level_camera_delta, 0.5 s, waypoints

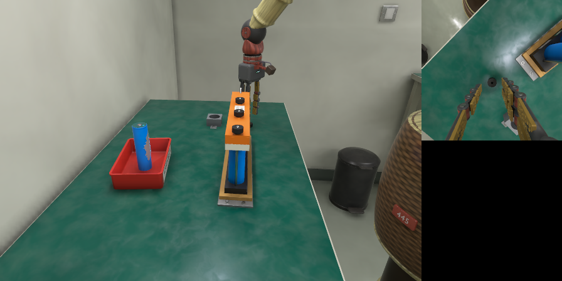R 141 380 989, 1 100 0, -72 1 -70, 47. Base. Camera 444, -1 45 89, 100 1 0

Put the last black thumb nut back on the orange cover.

R500539499500500500494 B500500500
